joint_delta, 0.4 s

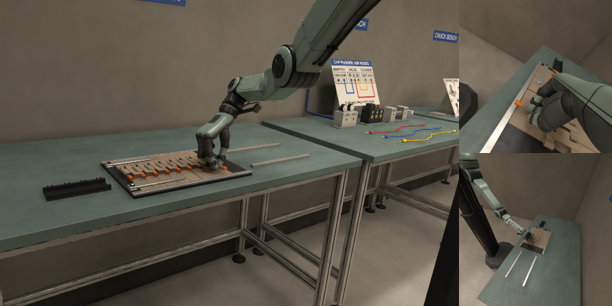R joints 31 39 40 33 -97 -102, 587 -181 37, -16 4 -99, 28 96 0, 2, tips 19 45 148, 31 65 150, 8 66 150, -13 52 67. Torso joints 788. Camera -80 638 403, 57 -76 -30, -79 -62 7

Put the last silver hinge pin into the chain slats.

R498525453499521489498t501509497i499496498m499495498r500500500
